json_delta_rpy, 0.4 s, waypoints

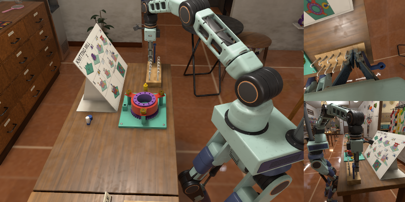R 183 -657 942, 0 0 -100, -34 -94 0, 2. Base. Camera 532 463 1573, -24 -74 -63, -95 30 0

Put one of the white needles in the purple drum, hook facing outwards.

{"arm": {"position": {"x": 3.6, "y": 5.8, "z": 75.0}, "rotation": {"roll": 0.2, "pitch": -0.2, "yaw": 3.2}, "grip": 0.00}}
